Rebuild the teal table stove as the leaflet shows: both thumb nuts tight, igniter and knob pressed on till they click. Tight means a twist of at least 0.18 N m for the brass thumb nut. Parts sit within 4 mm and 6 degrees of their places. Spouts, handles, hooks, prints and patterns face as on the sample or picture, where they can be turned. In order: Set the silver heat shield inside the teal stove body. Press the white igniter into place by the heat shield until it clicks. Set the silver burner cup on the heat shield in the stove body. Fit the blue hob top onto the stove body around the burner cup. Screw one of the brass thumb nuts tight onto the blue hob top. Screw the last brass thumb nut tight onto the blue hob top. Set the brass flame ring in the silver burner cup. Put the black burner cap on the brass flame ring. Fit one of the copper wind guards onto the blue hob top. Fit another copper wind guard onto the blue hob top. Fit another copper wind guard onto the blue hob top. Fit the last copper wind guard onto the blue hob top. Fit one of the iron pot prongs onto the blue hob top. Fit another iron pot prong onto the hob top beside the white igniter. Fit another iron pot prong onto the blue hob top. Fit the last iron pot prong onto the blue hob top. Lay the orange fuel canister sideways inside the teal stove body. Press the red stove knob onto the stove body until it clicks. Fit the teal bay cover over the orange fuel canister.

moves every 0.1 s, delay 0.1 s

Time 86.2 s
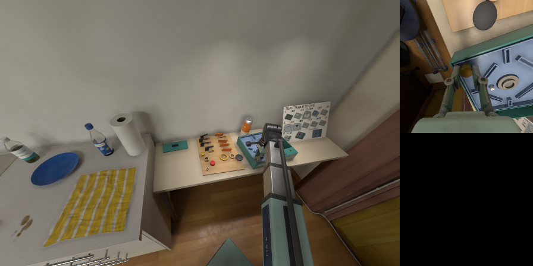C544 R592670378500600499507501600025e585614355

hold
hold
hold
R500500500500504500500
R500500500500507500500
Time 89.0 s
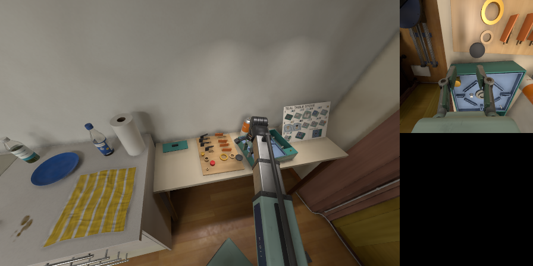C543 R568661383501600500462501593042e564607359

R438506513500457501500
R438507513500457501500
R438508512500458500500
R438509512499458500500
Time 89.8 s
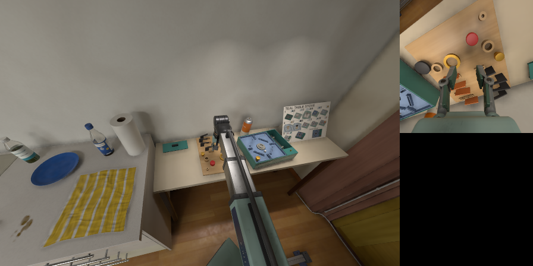C543 R523666392501600500401501512042e526611368

R445511511500462501500
R457512508500471501500
R470512506500481500500
R484508503
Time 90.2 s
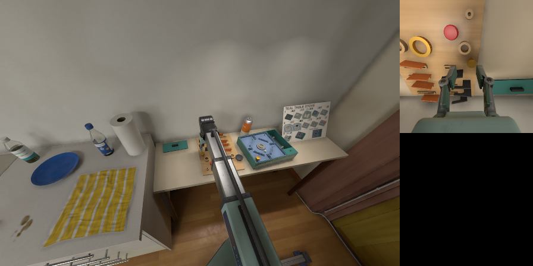C544 R507671395501600500404501473042e512615371

hold
R499501500500499501500
R500500500
hold
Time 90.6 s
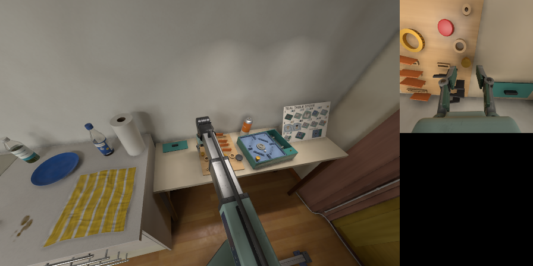C544 R505672396500600500405500470042e510616371

hold
hold
R501511501500499500500
R501522501500498500500
R501530501
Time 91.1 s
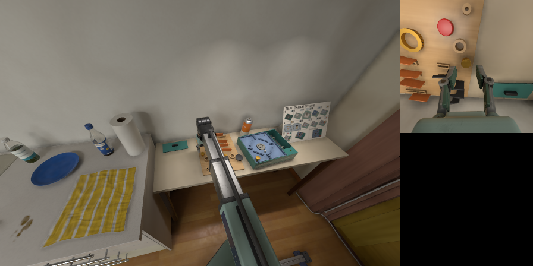C543 R505675396500600500405500469042e511619372

R500529500
R500519500500499500500
hold
hold
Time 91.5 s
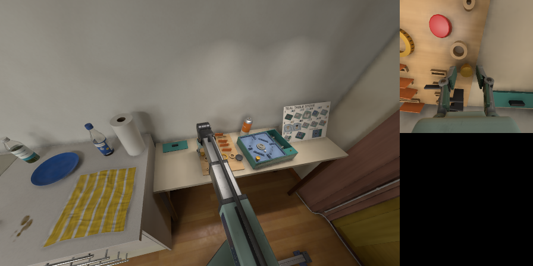C544 R505683396500600500405500468042e511625372

hold
R500500500500500500460
R500500500500500500460
R500500500500500500460
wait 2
R500500500500500500460
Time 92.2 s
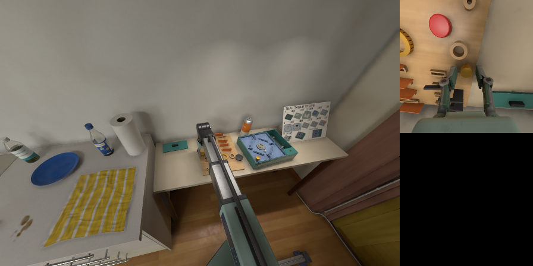C543 R505683396500600500405500468026e511625372

hold
hold
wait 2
R503490501500497500500
R509480503500493500500
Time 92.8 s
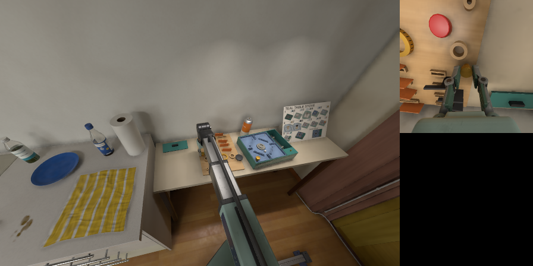C544 R505682396500600500406500467025e511625372

R523473507500485500500
R538473512500477500500
R550476516500472500500
R556479518500470500500
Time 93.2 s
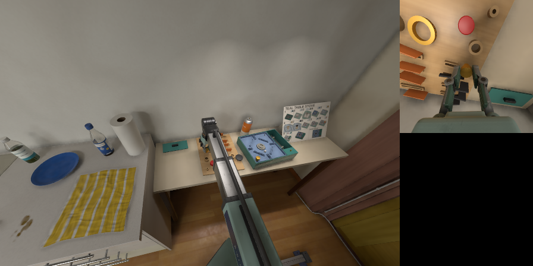C544 R517672400500600500416500445025e521616375

R558483519500469500500
R559485519500469499500
R560487519500468499500
R560489519500468499500
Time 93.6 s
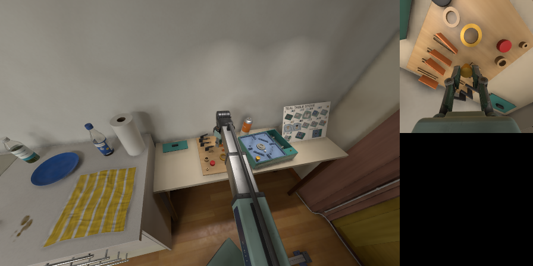C543 R538667406500600500443500418025e539611382

R560490519500468500500
R559490520500469500500
R559490520500469500500
R560490520500469499500
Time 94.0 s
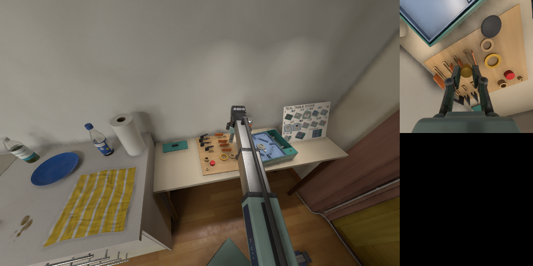C544 R559663414500600500479500402025e558608389

R560490519500468499500
R560490518501468500500
R560490518501468500500
R560490518501469500500
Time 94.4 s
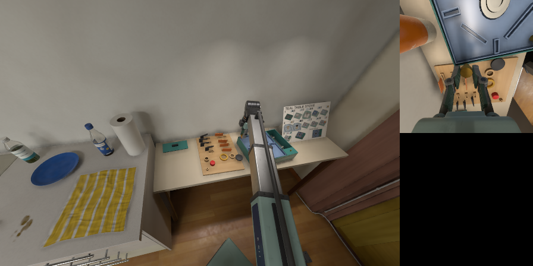C544 R581660420500600500518500402025e577605396

R560491519500469499500
R560493520500468499500
R560496520500468499500
R559500520500469500500
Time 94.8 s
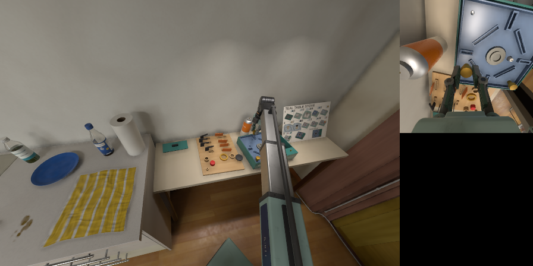C544 R602657427500600500554500416025e596603403

R557507518500470500500
R552514516500472500500
R537520511500478499500
R521521507500486499500
